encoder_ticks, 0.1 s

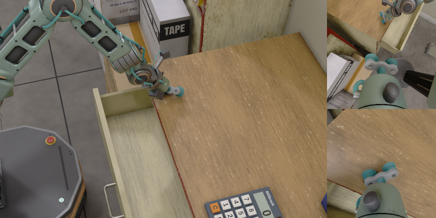R joints 138 -6 -6 113 -10 13 134, 618 -235 14, 62 4 -79, 61 -67 44, 40. L joints 145 31 57 113 30 -30 116, 493 47 218, 20 -55 -81, -96 -28 -4, 40. Torso joints 604. Camera 298 -1190 1254, 17 58 -80, 96 -28 1
3622,1981,1980,3333,1937,2192,3577,40,3693,2400,2700,3330,2384,1708,3367,40,604

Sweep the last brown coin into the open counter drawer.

3640,1989,1973,3385,1933,2218,3561,40,3692,2399,2700,3330,2384,1708,3367,40,603
